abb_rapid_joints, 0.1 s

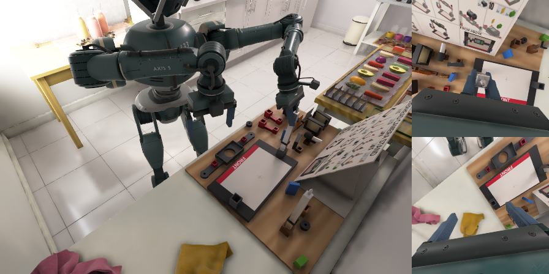R joints 115 8 -95 71 114 -97 64, 480 7 1099, 0 0 -100, 0 100 0, 110. L joints 126 71 -124 119 76 -76 -109, 460 356 988, 39 17 -90, 39 -92 0, 20. Torso joints 360. Base. Camera 912 -192 1544, -64 28 -71, 39 92 0
T_ROB_R: MoveAbsJ [115.0,7.7,-95.1,70.9,114.0,-96.6,63.5], vmax, fine, tool0;
T_ROB_R: g_MoveTo 110.0;
T_ROB_L: MoveAbsJ [126.5,70.9,-123.8,119.1,76.3,-76.4,-108.7], vmax, fine, tool0;
T_ROB_L: g_MoveTo 19.6;
Set_torso [359.8];
Set_base [0.0,0.0,0.0];

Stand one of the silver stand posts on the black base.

T_ROB_R: MoveAbsJ [115.0,7.6,-95.1,70.7,114.0,-96.6,63.4], vmax, fine, tool0;
T_ROB_L: MoveAbsJ [126.2,70.9,-124.0,119.2,76.0,-76.1,-108.5], vmax, fine, tool0;
T_ROB_L: g_MoveTo 33.6;
